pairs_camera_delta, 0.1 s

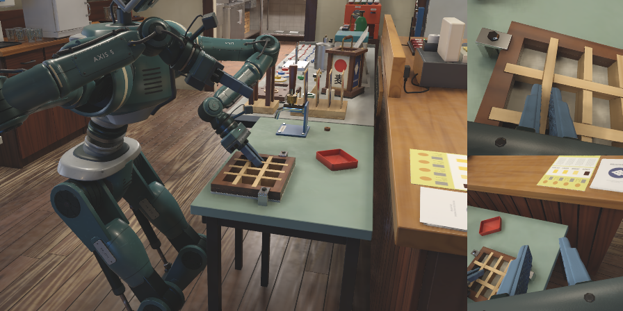R 19 -137 942, 83 42 38, 24 35 -90, 36. L 73 17 1357, 68 73 7, -28 35 -90, 11. Base. Camera 552, 0 -93 -37

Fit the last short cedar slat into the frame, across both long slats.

R: position x=+0 y=+0 z=+0 | L: position x=+1 y=+1 z=+0 rotation rx=+0.0 ry=+0.0 rz=+0.1 grip=+15
